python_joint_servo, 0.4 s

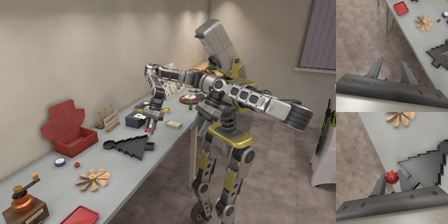R joints 103 44 -106 117 -104 68 60, 458 -129 182, 36 10 -93, 29 -96 1, 32. L joints 110 61 -85 133 -94 86 63, 399 188 312, 49 -8 -87, -17 -99 0, 50. Torso joints 474. Base. Camera 956 822 774, -50 -76 -41, -84 55 -1
right.servo_j([1.804, 0.762, -1.853, 2.042, -1.814, 1.183, 1.044])
right.gripper.move(0.032)
left.servo_j([1.928, 1.062, -1.481, 2.313, -1.636, 1.506, 1.097])
left.gripper.move(0.050)
torso.move(0.474)
base.move(0.000, 0.000, 0.000)

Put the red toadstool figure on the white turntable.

right.servo_j([1.805, 0.766, -1.852, 2.048, -1.816, 1.184, 1.046])
right.gripper.move(0.022)
left.servo_j([1.931, 1.061, -1.479, 2.318, -1.635, 1.508, 1.102])
base.move(-0.013, 0.000, -0.031)
